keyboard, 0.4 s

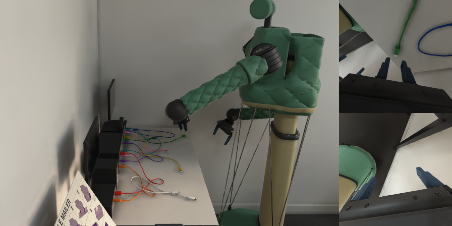R 405 894 2239, -31 93 19, -61 -34 72, 110. L 136 826 2220, 27 90 35, -80 0 60, 31. Base. Camera 889, 1 31 95, 100 -4 0

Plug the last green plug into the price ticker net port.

L> f18 w1
